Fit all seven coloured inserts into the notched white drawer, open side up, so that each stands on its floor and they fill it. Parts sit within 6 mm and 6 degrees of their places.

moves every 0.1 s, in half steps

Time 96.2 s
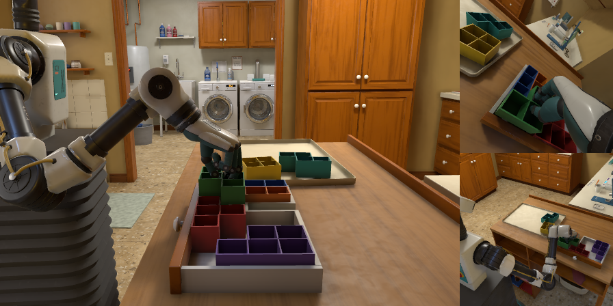C514 R496559426505600503600495502000t515540624i523551625m504550624r491541562l480538555e404556418

R493502501
R495502502
R497504503
R498504504
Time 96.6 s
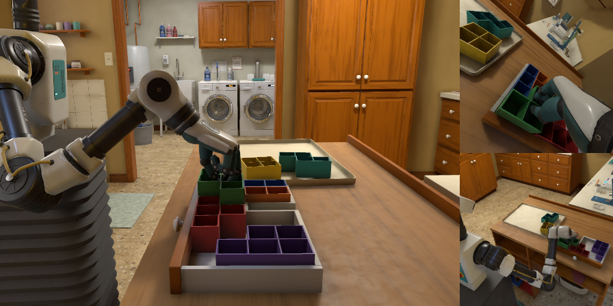C514 R496560426505600503600495502000t515540624i523551625m504550625r491541562l480538555e402557418

R498506504
R498506504
R499508502
R499508502
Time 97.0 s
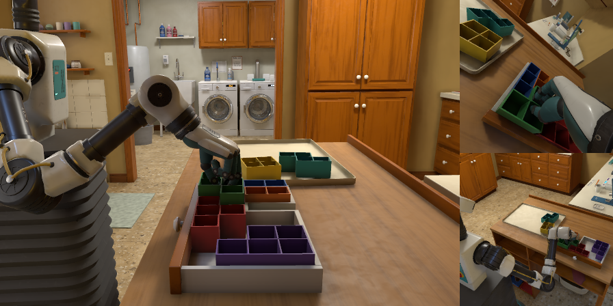C514 R496563426505600503600495502000t515540624i523551625m504550624r491541562l480538555e402558419

R498508504
R498508504
R498508504
R499508502
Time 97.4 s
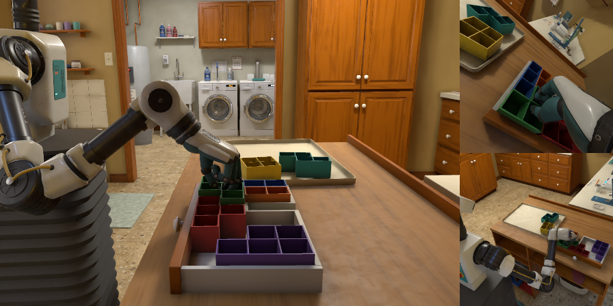C514 R496565426505600503600495502000t514540624i523551625m504550625r491541562l480538555e401559419

R499508502
R499508502
R497508503
R497506503
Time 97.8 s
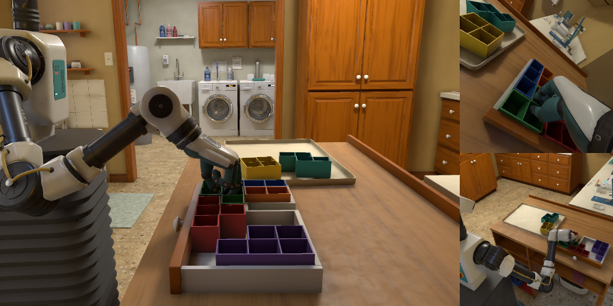C514 R496567426505600503600495502000t514540624i523551625m504550624r491541562l480538555e400560420

hold
R499496502
hold
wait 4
Rt502515494i498492497m501493496
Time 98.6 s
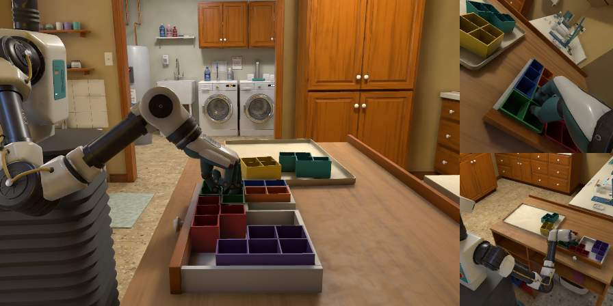C514 R496567426505600503600495502000t514539624i523551625m504550625r491541562l480538555e400560420

Rt500501500i500499500m500499500
Rt500498500i500502500m500502500
Rt500496500i500507501m499504500
Rt500492500i500507499m499510500r500500501l500500501
Rt501491500i500511499m501510500r500500502l500501503
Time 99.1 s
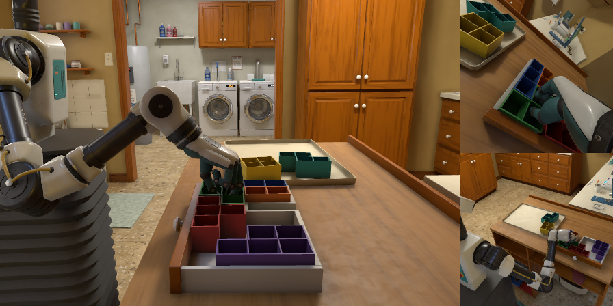C514 R496567426505600503600495502006t514535624i523556626m503555625r491541562l480538555e400560420

Rt501495500i501507499
Rt501499500m502503500r500500502l500501503
R497490503m502501500r499500502
R497478503i501501501m502501501
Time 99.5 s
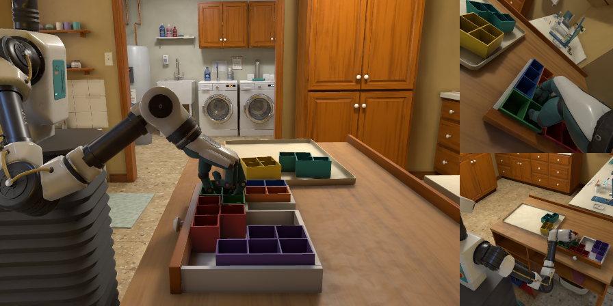C514 R496567426505600503600495502017t515530624i523563625m505562625r490541565l479539558e400560420

R498460504l500500501
R499448502
R494442515498508504500i500499500
R483440538494522508500
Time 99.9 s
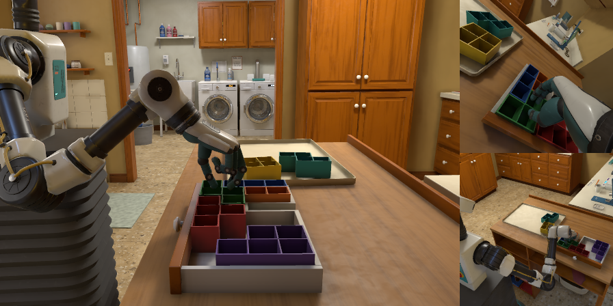C514 R496558427505600503600495500018t515530624i524564626m507563626r490541566l479539559e404557420

R481452548493524510500
R487472534
R495490511498504504500
hold
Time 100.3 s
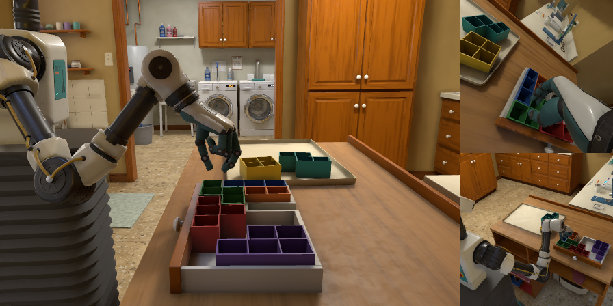C514 R494552433500600500599500490018t515530624i524563626m507563626r490541566l479539559e413560432

hold
hold
hold
R498496505
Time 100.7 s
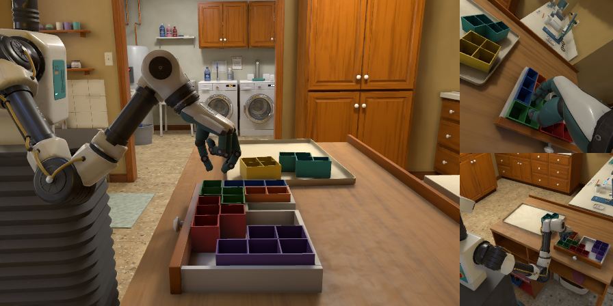C514 R494553433500600500599500490018t515530624i524563626m507563626r490541566l479539559e413560433

R498498505
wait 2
R499496502
hold
B500500501
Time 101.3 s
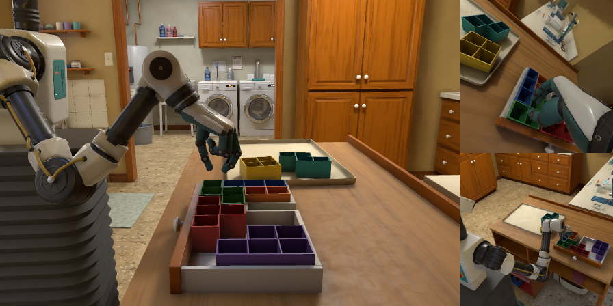C514 R494553433500600500599500490018t515530624i524563626m507563626r490541566l479539559e413560433

B501503510
B502507526
B503512543
B504515557
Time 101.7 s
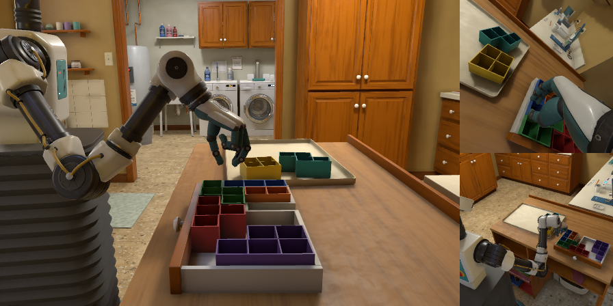C514 R500553449500600500600500498018t515530624i524563626m507563626r490541566l479539559e419560440

B504518564
B504518565
B503516558
B503512546
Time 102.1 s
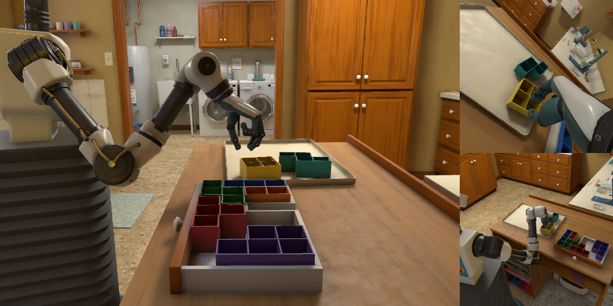C514 R510553483500600500599500516018t515530624i524563626m507563626r490541566l479539559e431560460

B502508530
B501503512
hold
hold
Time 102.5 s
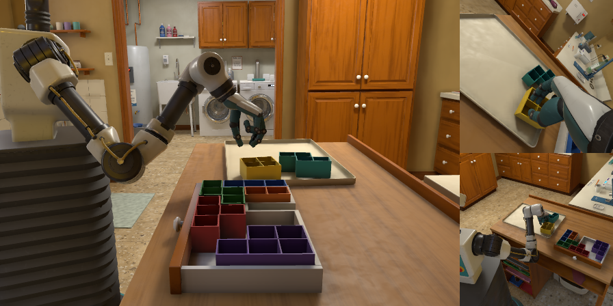C514 R511553489500600500598500520018t515530624i524563626m507563626r490541566l479539559e434560465

hold
hold
hold
hold
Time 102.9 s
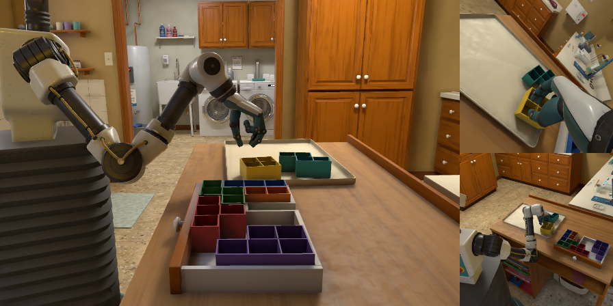C514 R511553489500600500598500520018t515530624i524563626m507563626r490541566l479539559e434560465

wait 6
R497496501
hold
hold
R494502473500502500500
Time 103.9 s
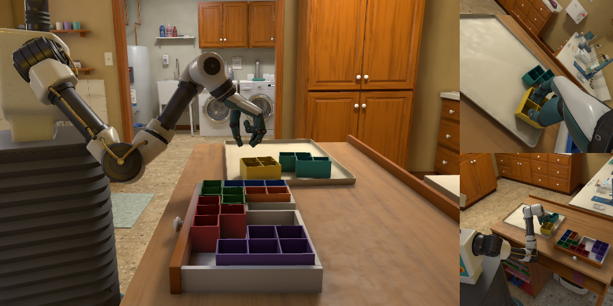C514 R511553489500600500598500520018t515530624i524563626m507563626r490541566l479539559e434560465

R491508446500506500500
R488510432500508500500
R489506441501506498500
R493504462501504498500
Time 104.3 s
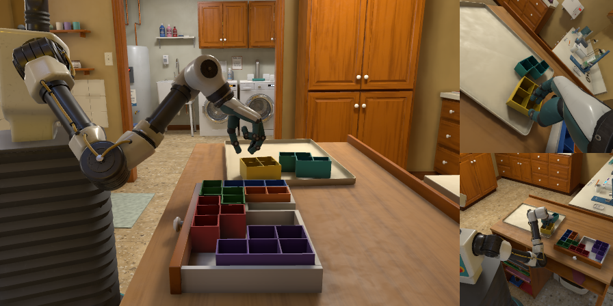C514 R510555477500600500599500515018t515530624i524563626m507563626r490541566l479539559e429555445

R495500482
hold
hold
hold
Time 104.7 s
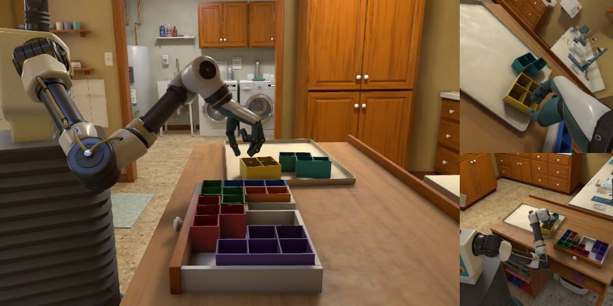C514 R509555475500600500599500515018t515530624i524563626m507563626r490541566l479539559e427553439

hold
hold
hold
R539496506
R573496512499498502500
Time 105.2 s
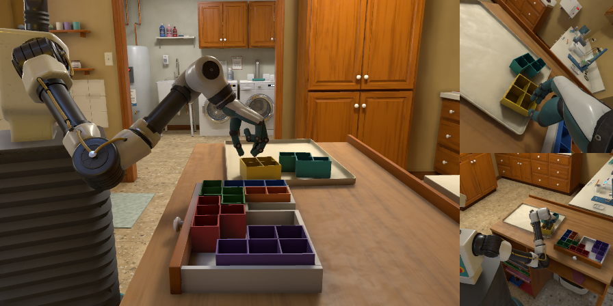C514 R514555475500600501599500515018t515530624i524563626m507563626r490541566l479539559e428553442

R567498516
R533498510498498499500
R505496502
hold
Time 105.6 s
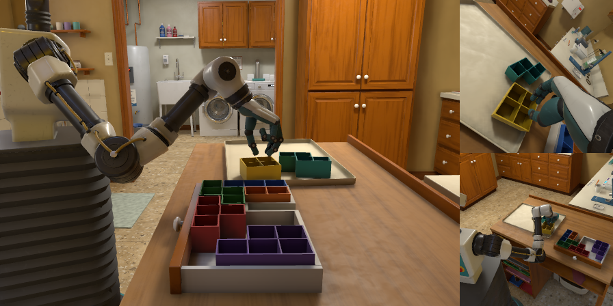C514 R521556477500600500599500516018t515530624i524563626m507563626r490541566l479539559e435554454

hold
hold
hold
hold
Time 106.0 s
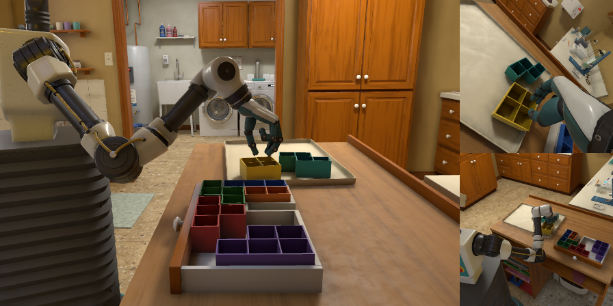C514 R521556477500600500599500516018t515530624i524563626m507563626r490541566l479539559e435555454

R498506504
R498516505
R498530504
R499536502
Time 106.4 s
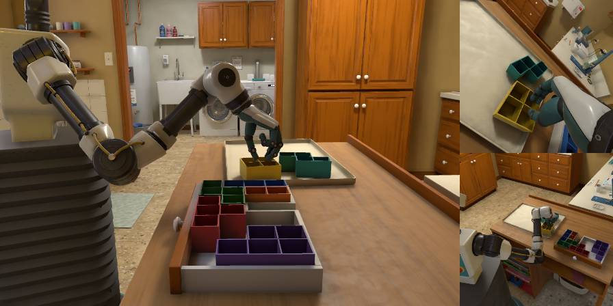C514 R521560477500600500599500516018t515530624i524563626m507563626r490541566l479539559e434556454

R497538501
R497532503
R497522503
R497514501
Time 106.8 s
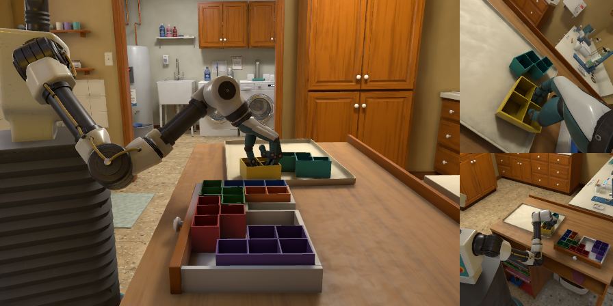C514 R521567477500600500599500516018t515530624i524563626m507563626r490541566l479539559e431559454

hold
hold
R497496501
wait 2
Rt500504500i500494500m500494500
hold
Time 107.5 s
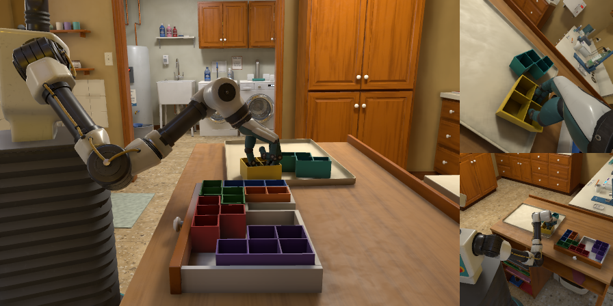C514 R521567477500600500599500516013t515532624i524560626m507560626r490541566l479539559e430559454

Rt500504500i500494499m500494499
Rt500504500i500493499m500494499
Rt499504500m500494500
Rt499504500i500496500
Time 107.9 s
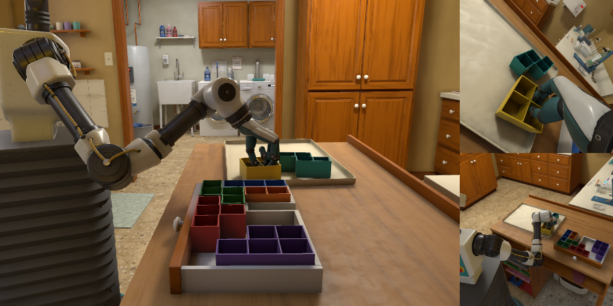C514 R521567477500600500599500516001t515537624i524553625m507553625r490541566l479539559e430559454

Rt500504500i499497500m500496500
Rt500501500i499500500m500499499
Rt501511496i498495498m499494497r500500499l500500499
R497498501t503523490i497490495m498489493r500500497l501500497
Rt504529485i497486493m498485491
